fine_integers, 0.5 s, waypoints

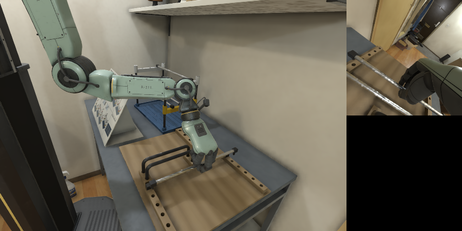R 537 -122 94, -3 6 -100, 38 -92 -7, 7, tips 19 42 148, 31 68 150, 8 68 150, -14 52 68. Base. Camera 365 -568 524, 13 88 -46, 99 -12 5
53668,-12162,9401,-30147,-5969,248,671,1886,4239,14825,3052,6802,14994,799,6837,14977,-1423,5213,6771,0,0,0

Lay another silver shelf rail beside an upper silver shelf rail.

54444,-3701,22101,-28123,-10692,-1042,0,2021,5846,14318,2956,6042,14766,709,6057,14640,-1428,5224,6776,15,0,0
